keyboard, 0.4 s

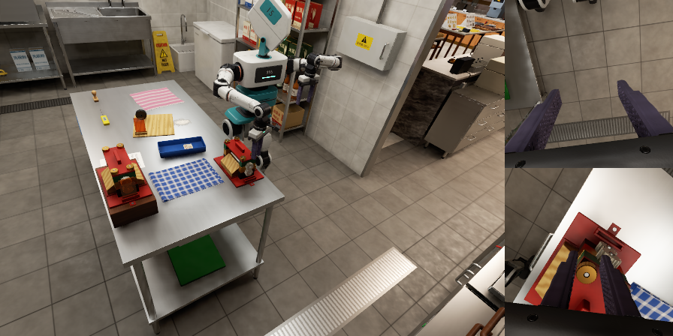R 104 850 1144, -1 100 1, -53 0 -85, 32. L 395 739 1596, 0 100 0, 84 0 55, 80. Base. Camera 1005, 6 63 77, 99 -10 0

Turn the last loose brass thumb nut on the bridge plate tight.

R> a21 w21 e1
